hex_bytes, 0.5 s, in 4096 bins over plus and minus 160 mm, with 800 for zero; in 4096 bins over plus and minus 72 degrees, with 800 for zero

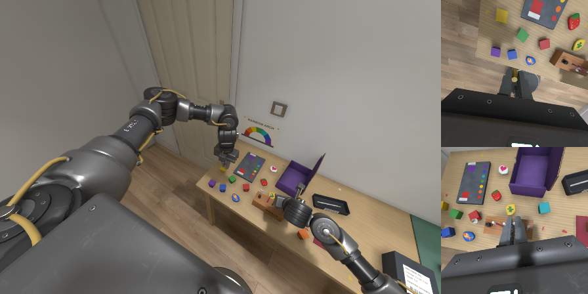R 299 664 326, 19 76 61, 95 0 -30, 5. L 27 595 469, 0 100 0, 87 0 -50, 12. Base. Camera 827, 0 70 71, 100 0 0

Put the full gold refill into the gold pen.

B2D7C245F800800800F1B800800800800800800EF5800800800
